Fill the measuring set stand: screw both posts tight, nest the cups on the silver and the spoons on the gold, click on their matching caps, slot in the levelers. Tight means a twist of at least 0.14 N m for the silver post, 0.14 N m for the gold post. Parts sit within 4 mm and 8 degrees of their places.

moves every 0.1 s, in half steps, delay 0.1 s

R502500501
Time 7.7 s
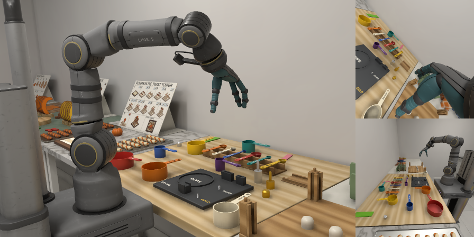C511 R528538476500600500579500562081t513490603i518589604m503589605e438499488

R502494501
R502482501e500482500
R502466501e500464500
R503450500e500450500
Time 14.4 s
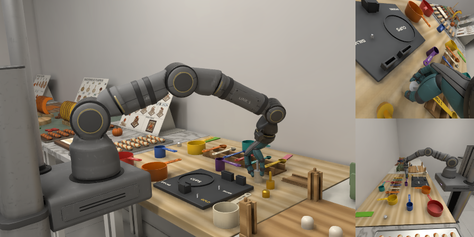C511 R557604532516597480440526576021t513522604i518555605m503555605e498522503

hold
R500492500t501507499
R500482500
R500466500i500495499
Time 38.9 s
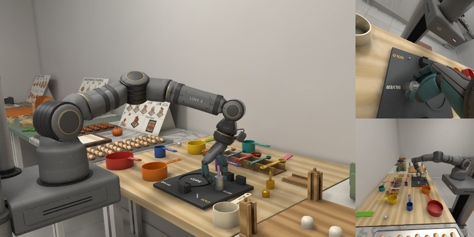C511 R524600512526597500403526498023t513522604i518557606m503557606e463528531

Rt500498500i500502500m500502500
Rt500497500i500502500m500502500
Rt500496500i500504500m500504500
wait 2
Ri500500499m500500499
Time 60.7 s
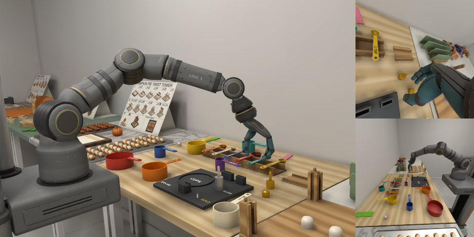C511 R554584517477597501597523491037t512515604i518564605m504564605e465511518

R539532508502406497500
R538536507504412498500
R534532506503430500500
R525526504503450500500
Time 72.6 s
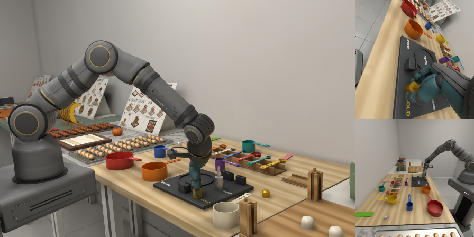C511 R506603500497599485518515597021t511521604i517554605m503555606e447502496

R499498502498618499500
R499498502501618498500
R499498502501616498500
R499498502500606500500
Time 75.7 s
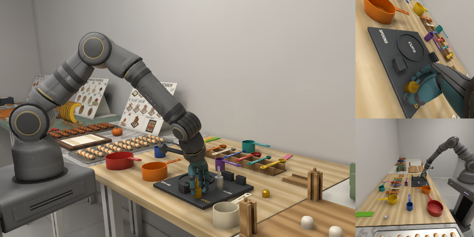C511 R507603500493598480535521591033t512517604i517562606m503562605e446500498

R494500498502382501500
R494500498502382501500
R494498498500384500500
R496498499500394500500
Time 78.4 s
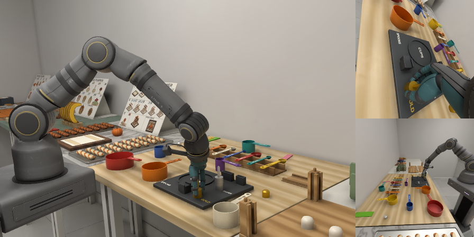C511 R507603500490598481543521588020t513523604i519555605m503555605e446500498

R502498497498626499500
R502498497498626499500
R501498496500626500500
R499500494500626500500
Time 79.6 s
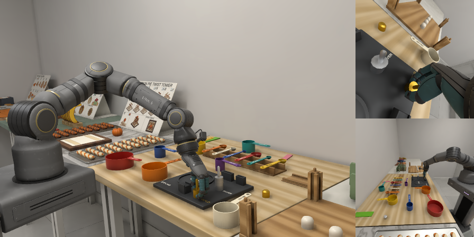C511 R507603499494598521526522406020t512522604i519554605m503555605e434524545

R494498498499628502500
R493498499499628502500
R493498499499628502500
R494498501499626502500t505512497i498493498m501494498e554526450
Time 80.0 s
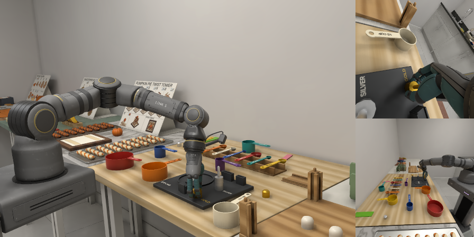C511 R507603499511598517450521416020t512523604i519555605m503556605e441533542

R494498501502626501500
R493498502502626501500
R496498502503614500500
R496498502502598501500e530502458
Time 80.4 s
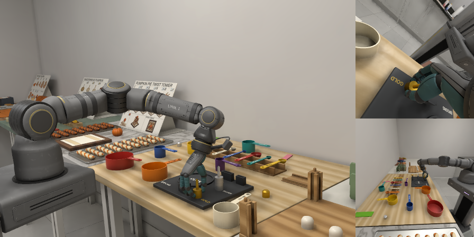C511 R507603499520598504405521476020t514523604i517556605m503556605e449535533

R497498500503574500500
R497498500503554500500
R497498500503530500500t501510497i500491498
hold
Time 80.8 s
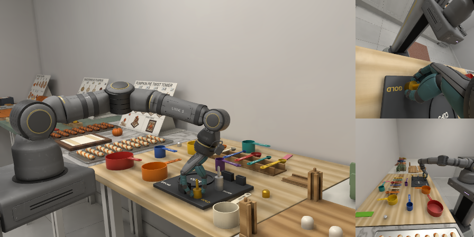C511 R507603499521598497403521513020t514523604i517556605m503556605e452535529

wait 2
Rt501505499i499495499m500497499
Rt500501500i499500500m499500500
Rt500499500i500501500m500501500
Rt500498500i500502500m500502500
Rt500498500i500502500m501503500
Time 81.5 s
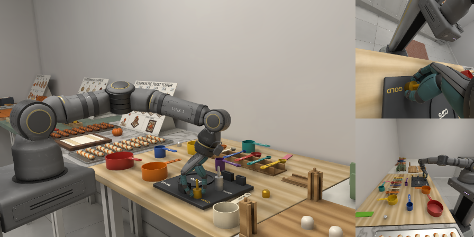C511 R507603499520598497403521514024t514521604i518558606m503557606e452535529

Rt500497500i500503500m500503500
Rt500497500i500503500m500504500
Rt500497500
hold
hold
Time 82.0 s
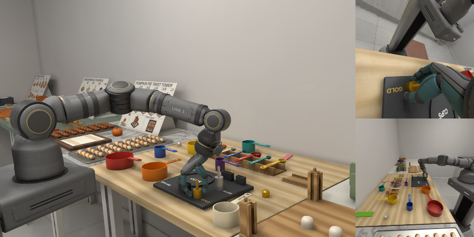C511 R507603499520598497403521514031t513518604i518561606m503562606e452535529

R497498500500488500500t499499500
R498498499500468500500
R498498499500438500500
R498500499500412500500e475508536
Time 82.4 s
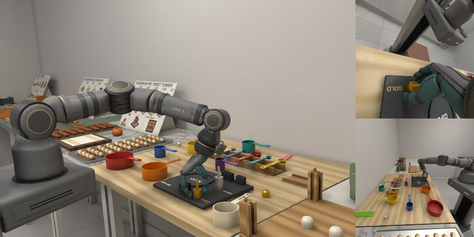C511 R507603499521598501402521496032t513517604i518561606m503562606e451535530

R496498499500390500500
R497498498500378500500
R498498499500370500500e448490558
R501498498500366500500
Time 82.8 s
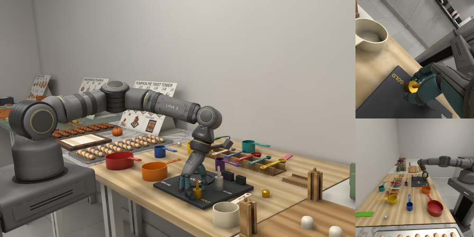C511 R507603499514598516431521431032t513517604i518561606m503562606e444535539

R501498498498364499500
R501498498498366499500e449462536
R502498501500366497500
R500498503501366498500
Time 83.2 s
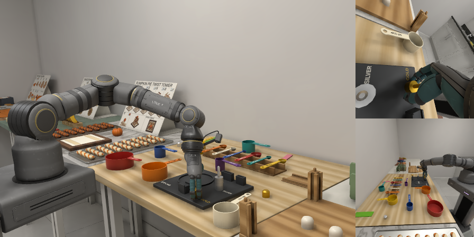C511 R507603500498598521507522403032t513517604i518561606m503562606e435528546

R500498503501366498500
R499498502498366499500e501390440
R497500500498366499500
R496500502500364500500
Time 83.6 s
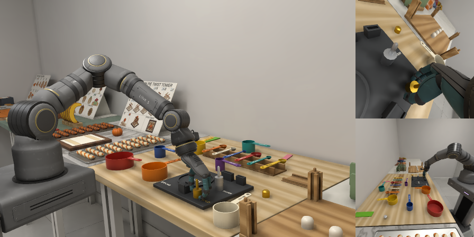C511 R507604500482598513578522442032t513517604i518561606m503562606e434509536

R498496503501364498500e529406341
R498496506501364498500i500501500
R499494504500364497500
R499494504501364498500i500501500
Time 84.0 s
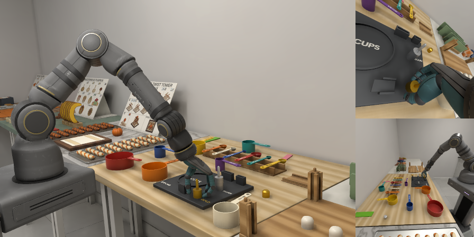C511 R506603500478598495595522521032t513517604i518561605m503562606e439496510

R498496503504364498500
R494498501503364500500
R493500499502364501500
R490500500502364501500e537544481
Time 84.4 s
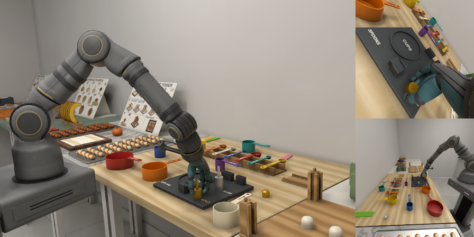C511 R507603500491598481546521586032t513517604i518562605m503562606e445499500

R491502498500366503500
R491500498502366501500
R492500497502374501500
R495500496502388501500
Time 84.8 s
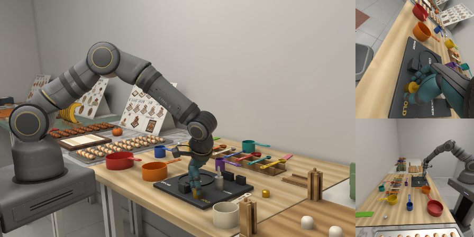C511 R506603500508598481465521592032t513517604i518562605m503562606e451507498

R497500498499410502500
R492502497499434502500
R488504499499456502500t500505500i500495500m502496500
R493502502m501495500
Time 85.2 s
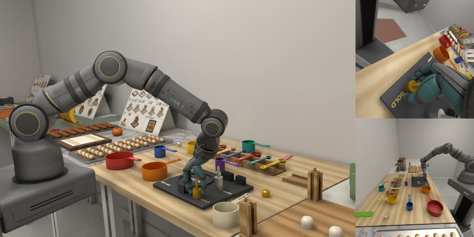C511 R506603499515598487428520566029t513518604i518561605m503558605e454512499

R496500502498492499500i500495500m501495500
Rt500501500i500495500m500495500
Rt500499500i500495500m501500500
Rt500502500i500498500m500499500
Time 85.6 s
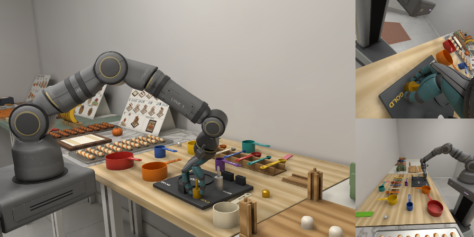C511 R506603500515598487425520563023t513519605i518555606m504554606e453511499

Rt501508499i500496499m500498499
Rt501511498i500495498m500496499
hold
Rt500511497i499493498m500495498
R497498500500512500500
R497498500500532500500
R499498502500558500500
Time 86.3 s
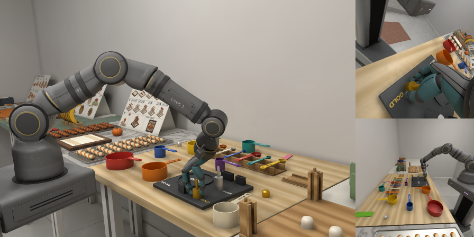C511 R506603500515598486428520567020t512522604i518555605m503554605e453511499

R500498503500582500500e488478499
R502500504498604499500
R502500504498618499500t503510498
R502498501498624499500t503511497i500493498
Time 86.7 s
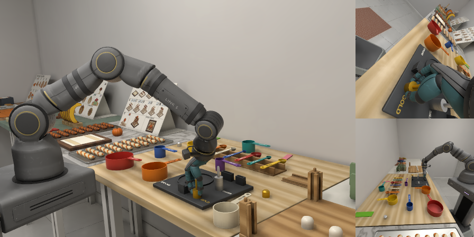C511 R506603500505598480473521594020t512521604i517555605m503553605e450506498

R503498500500624500500t503513497i500493498m501495499
R503498500500626500500t502515497i500492498
R501498498500626500500t502515496m501494498
R500498500500626500500m500494498e467470536
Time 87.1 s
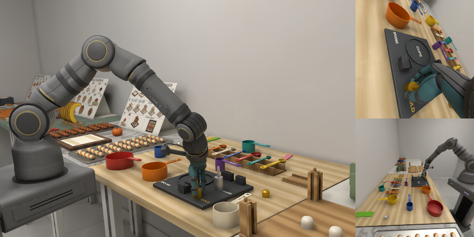C511 R507603500489598482549521585020t512521605i518554605m504553606e444498500

R498500499500626500500
R498500499499626502500t503515496i499492497
R497500498499626502500
R497502498499624502500
